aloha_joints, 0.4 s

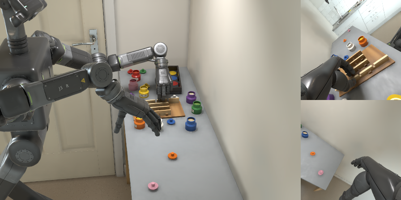R joints 3 119 14 124 98 -58 44, 383 -327 339, 0 0 -100, 100 0 0, 96, tips 15 -12 123, 21 106 124, 4 106 125, -13 107 122, -28 104 102. L joints 46 31 -13 57 74 -101 -85, 518 314 48, 0 -8 -100, -6 100 -8, 11, tips 15 -34 124, 24 -60 126, 6 -60 125, -10 -40 66, -22 -39 59. Torso joints 346. Base. Camera 360 -1267 1030, 6 84 -53, 100 -7 -1
[0.807, 0.540, -0.223, 1.000, 1.285, -1.758, -1.482, 0.12, 0.015, -0.034, 0.124, 0.024, -0.060, 0.126, 0.006, -0.060, 0.125, -0.010, -0.040, 0.066, -0.022, -0.039, 0.059, 0.060, 2.070, 0.251, 2.169, 1.716, -1.020, 0.769, 1.00, 0.015, -0.012, 0.123, 0.021, 0.106, 0.124, 0.004, 0.106, 0.125, -0.013, 0.107, 0.122, -0.028, 0.104, 0.102, 0.346, 0.000, 0.000, 0.000]

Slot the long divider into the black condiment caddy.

[0.796, 0.536, -0.226, 0.985, 1.280, -1.740, -1.502, 0.00, 0.015, -0.036, 0.125, 0.024, -0.054, 0.125, 0.006, -0.052, 0.125, -0.010, -0.040, 0.066, -0.021, -0.039, 0.059, 0.059, 2.070, 0.251, 2.169, 1.716, -1.020, 0.769, 1.00, 0.015, -0.012, 0.123, 0.021, 0.106, 0.124, 0.004, 0.106, 0.125, -0.013, 0.107, 0.122, -0.028, 0.104, 0.102, 0.346, 0.000, 0.000, 0.000]
